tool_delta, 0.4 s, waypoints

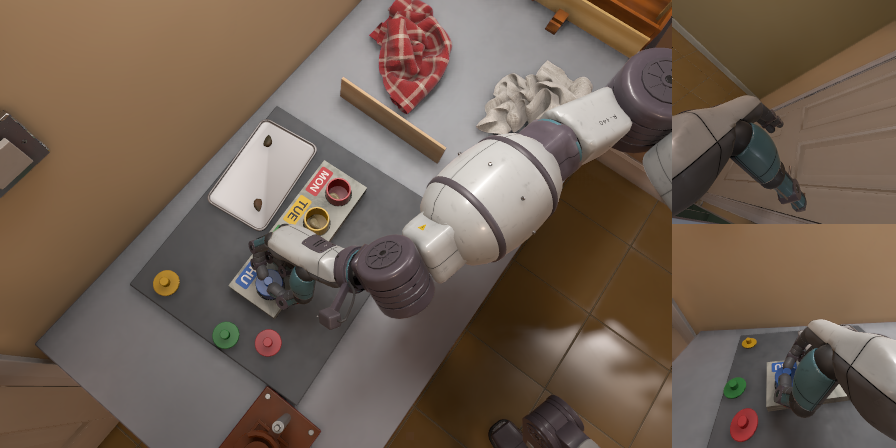R -78 810 160, -46 84 -28, -56 -3 83, 1, tips 26 43 132, 27 73 135, 9 56 79. L -266 431 -285, -85 18 49, 38 -43 82, 119, tips 21 14 152, 30 -130 154, 6 -130 154. Base. Camera 870, 4 95 31, 100 -4 0

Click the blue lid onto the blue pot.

R503500496500500500499t500503499i501496498m500500500 L500500499 B500500500
